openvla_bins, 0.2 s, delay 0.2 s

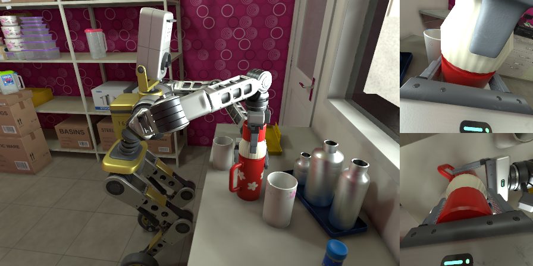R 176 31 800, 2 90 44, 17 -44 88, 89. L 177 107 825, -13 57 -81, -99 -4 13, 88. Base. Camera 1340, -2 -90 -44

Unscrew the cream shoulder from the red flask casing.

128 128 128 128 128 128 182 128 128 128 128 128 128 180 128 128 128
